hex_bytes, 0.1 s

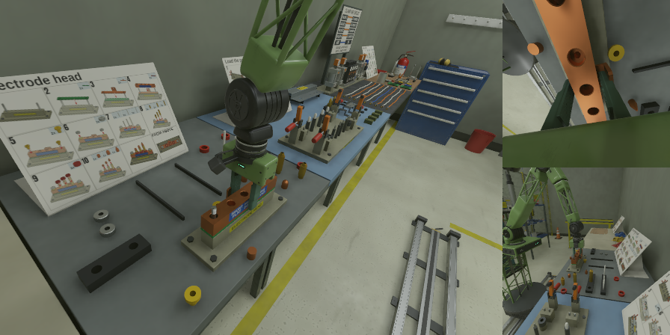R 27 381 429, 0 100 0, -79 0 61, 42. Base. Camera 446, 7 55 83, 99 -12 0

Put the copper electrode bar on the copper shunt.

8007FB7DF800800800821800800800
